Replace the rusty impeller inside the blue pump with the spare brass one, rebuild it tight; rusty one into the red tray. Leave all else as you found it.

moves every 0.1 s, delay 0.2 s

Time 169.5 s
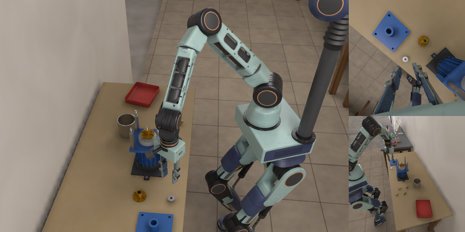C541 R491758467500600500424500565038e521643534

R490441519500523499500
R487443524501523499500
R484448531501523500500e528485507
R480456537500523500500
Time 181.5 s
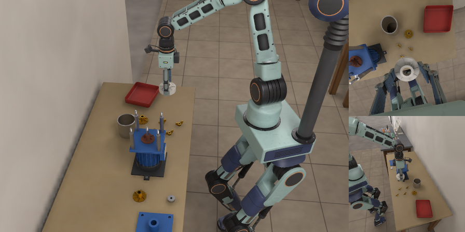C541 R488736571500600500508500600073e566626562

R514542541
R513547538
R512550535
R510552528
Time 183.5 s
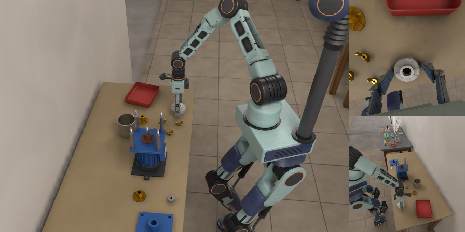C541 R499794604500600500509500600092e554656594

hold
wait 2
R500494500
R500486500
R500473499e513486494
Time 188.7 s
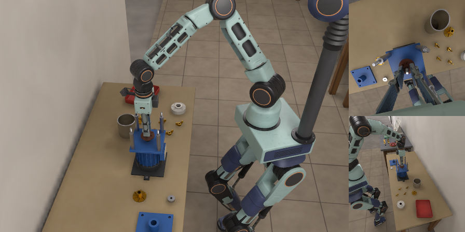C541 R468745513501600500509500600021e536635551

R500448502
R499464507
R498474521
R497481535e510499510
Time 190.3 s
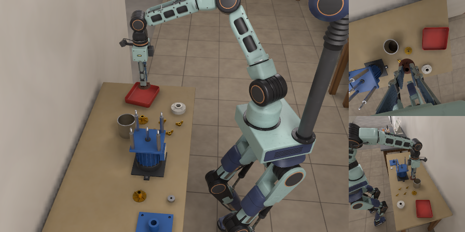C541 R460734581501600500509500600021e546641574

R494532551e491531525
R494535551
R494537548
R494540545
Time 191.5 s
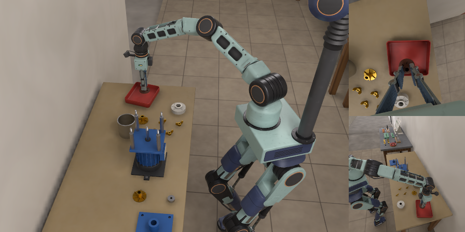C541 R455778628500600500509500600021e533681595

hold
hold
R500506500
R500514500
R500520500
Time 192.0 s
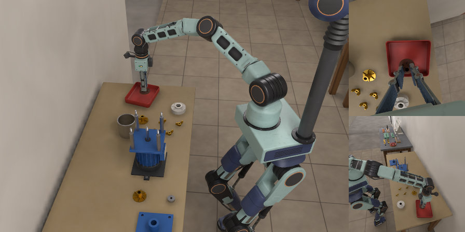C541 R456779628500600500509500600021e533681595

R500521500500499500500
R500517500
R500512500
R500505500
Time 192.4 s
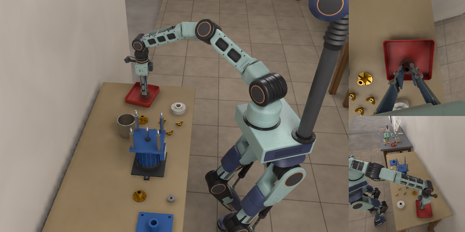C541 R456786628500600500509500600021e531685596

hold
hold
R500501500500500500517
hold
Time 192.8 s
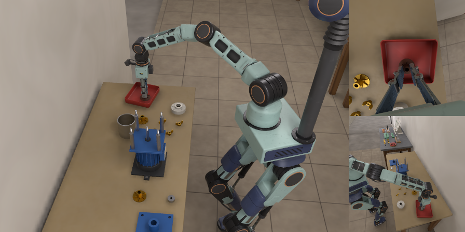C541 R456790628500600500508500600021e531687596

hold
hold
hold
hold
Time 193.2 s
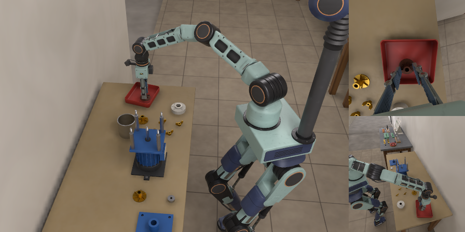C541 R456790628500600500508500600038e531687596

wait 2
R500493500
R500484499
R501471494
R501460487
R501453474e511463492
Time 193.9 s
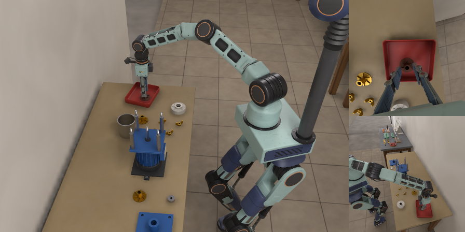C541 R456785627500600500508500600038e531685596

R501453463e512461489
R501454456
R501456452
R502459450
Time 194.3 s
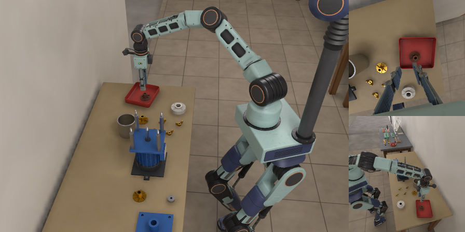C541 R456762612499600501508499600038e537664590

R501461449
R501462447e507473479
R501464446499501499500e507476479
R502467447e505477477
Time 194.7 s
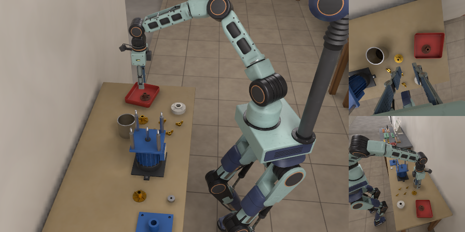C541 R456745589499600501508499600038e541649580

R501468444499500500500e504478475
R501470444e503481476
R501471443e502484476
R501473441e500486475
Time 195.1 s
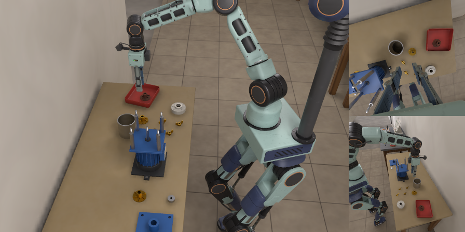C541 R457732569499600501509499600038e543641572

R501475440e498488475
R501478441e496491477
R501480439e494493477
R501483438e492496477
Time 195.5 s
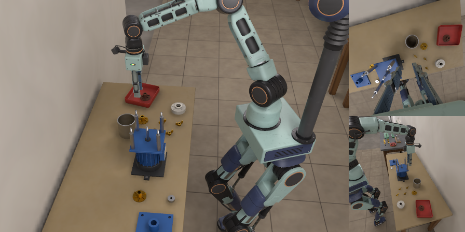C541 R458719539500600500508500600038e543633558

R501487437e490498477
R501493437e487501477
R502498436e484504477
R501507436e481507477
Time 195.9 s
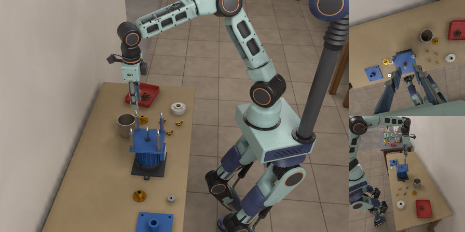C541 R459714515500600500508500600038e540632550

R501515440e478509477
R501527446e477512479
R501538451e477516480
R500548461500500501500e477518482
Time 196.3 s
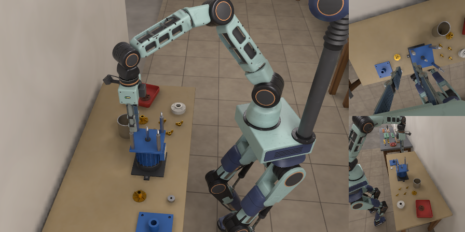C541 R460718488501600500508500600038e531635540

R500556470e477520486
R501560481
R500561489
R500557495
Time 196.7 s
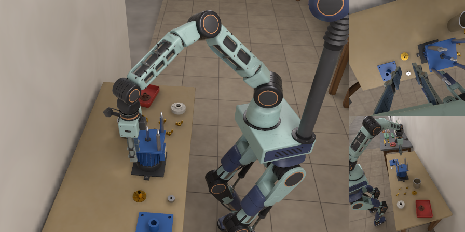C541 R460740471500600501509499600038e521643531

R500553499e483521499
R500549501
R499547502
R500541501
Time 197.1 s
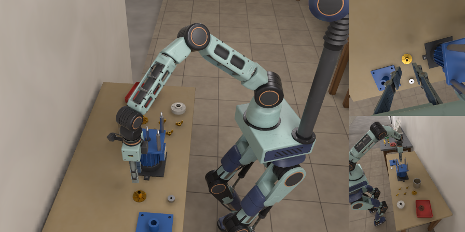C541 R460765469500600501509499600038e512653528

R501534500
R500524500
R500514500
R500505500
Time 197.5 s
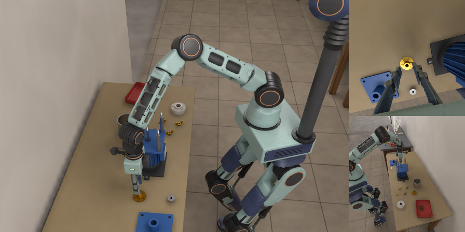C541 R460782469500600500509500600038e507661525

R500502500
hold
hold
R501503500
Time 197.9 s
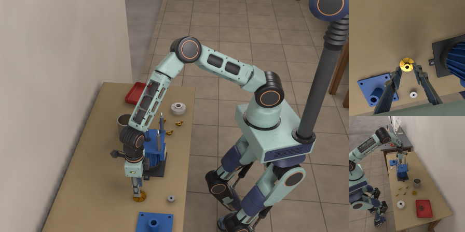C541 R460785469500600500509500600038e505663525

R501506500
R501510500e496507502
R500511500
R500509500
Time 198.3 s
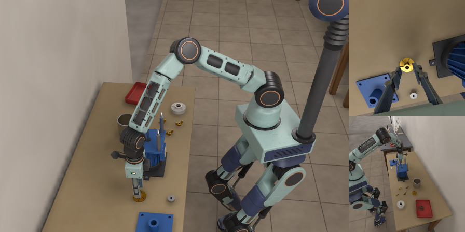C541 R460787469500600500509500600038e505664524

R500506499
R500503500
R500501500
hold
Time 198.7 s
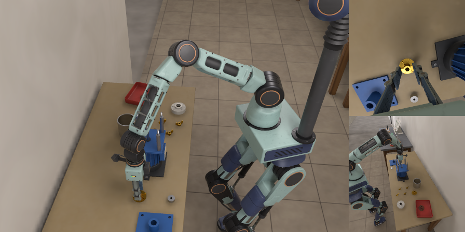C541 R460790469500600500509500600038e504666524

R500500500500500500471
hold
hold
hold
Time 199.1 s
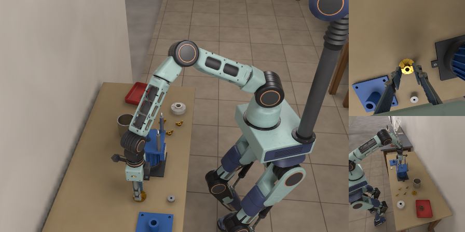C541 R460790469500600500509500600034e504666524

hold
hold
hold
hold
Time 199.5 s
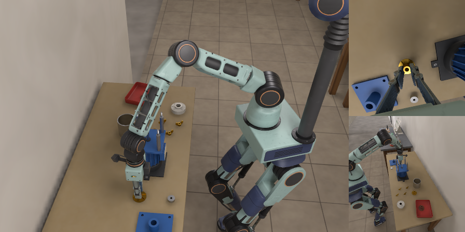C541 R460790469500600500509500600021e504666524

R500494500
R500486500
R500473500
R500461500
R500449500e516475509
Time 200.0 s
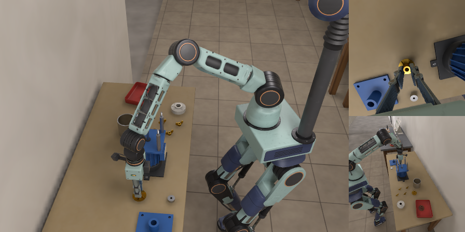C541 R460786469500600500509500600021e506663525

R500442499e518475510
R500439500e519474508
R500439500e519476506
R500439502
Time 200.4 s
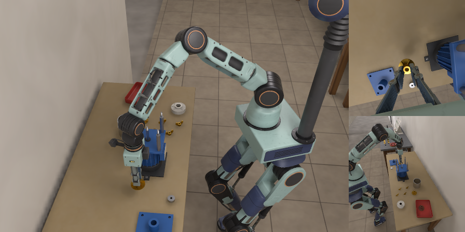C541 R460767469499600500509500600021e511654528

R501440506
R503442514
R504446523e523480514
R506454534
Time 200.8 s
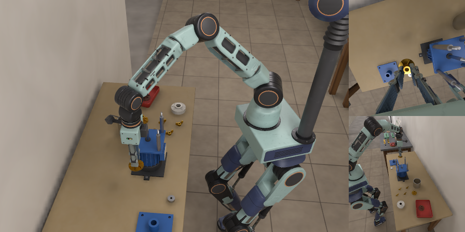C541 R461740470500600500509500600021e520643530

R507462544
R509474552500500499500
R510486556e529485523
R510500553e524490521
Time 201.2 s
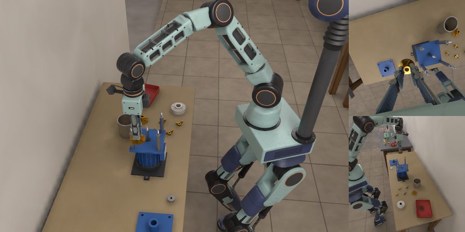C541 R463719485499600500508500600021e533634538

R509510548e519494517
R506519533
R503524519
R501528508
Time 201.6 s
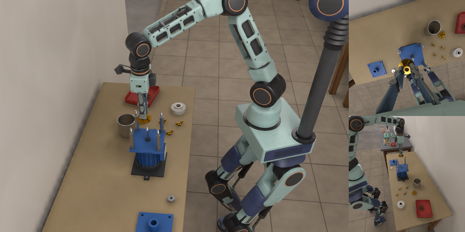C541 R467718510500600500508501600021e545629548

R500527502
R500521500
R500513500
R500505500
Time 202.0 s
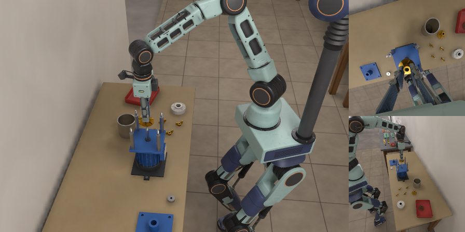C541 R468729513500600500508500600021e543630549

R500501500
hold
hold
R500505500
R500511501
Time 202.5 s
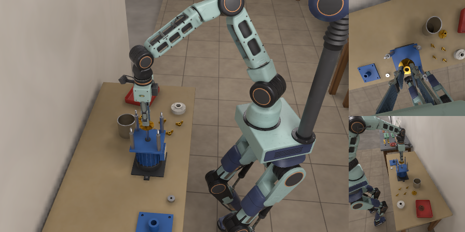C541 R468733513500600500508500600021e542631550

R500519501
R501524500e490508506
R501526500
R500524500
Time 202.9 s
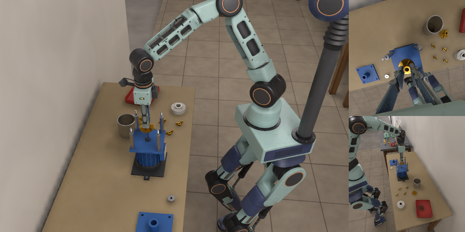C541 R468737513500600500508500600021e540632550

R500521500
R500516500
R500512500
R500509500
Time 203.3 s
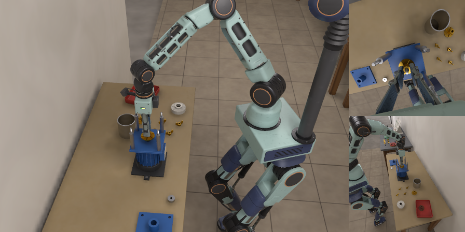C541 R468748513500600500508500600021e535636552

hold
hold
R501502500500500500517
hold
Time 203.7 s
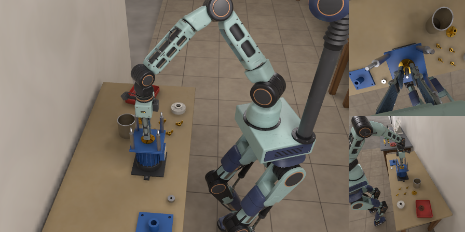C541 R468752513500600500508500600021e533637552

hold
hold
hold
hold
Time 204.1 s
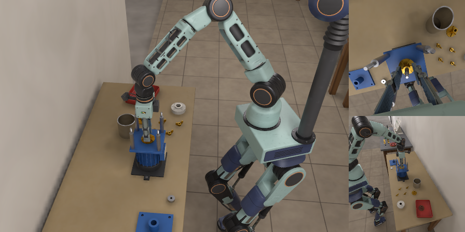C541 R468752513500600500508500600038e533637552

R499493501
R499485501
R500473500
R501463499e515489499
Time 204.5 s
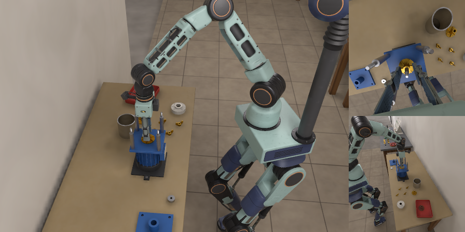C541 R468750513500600500508500600038e534637552

R500455499
R500455501500500499540
R502459505500500499540
R504465512500500500540
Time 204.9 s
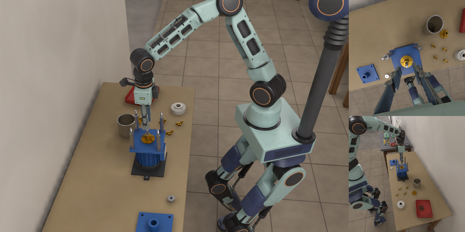C541 R468731513500600500508500600038e542630550

R510474529500500500540e524490504
R515484544500500499536e528491508
R518495554e529491508
R520503557e527493507
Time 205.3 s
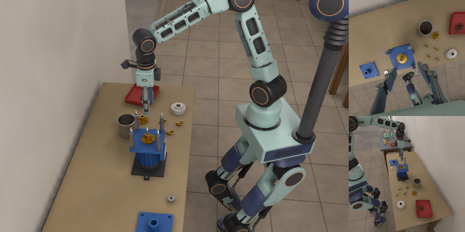C541 R471720522499600500508500600077e550627550

R520510558e523496508
R521515558e519498510
R520519556e514501513
R519522555
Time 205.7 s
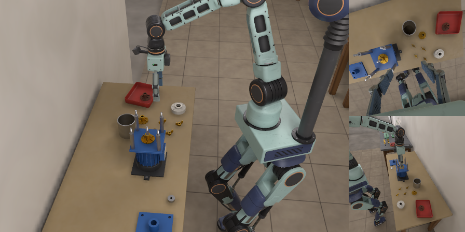C541 R480723550500600500508500600092e564624554

R518526553
R518529551
R517533548500501500500
R516536546e502515530
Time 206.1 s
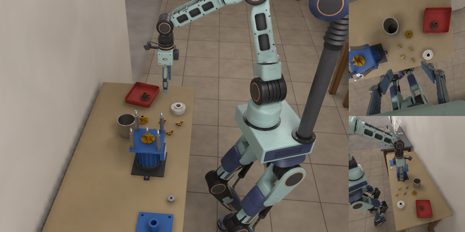C541 R489734574500600500508500600092e567626563

R515540544501500500500e500518532
R514544540
R512549535
R510552529
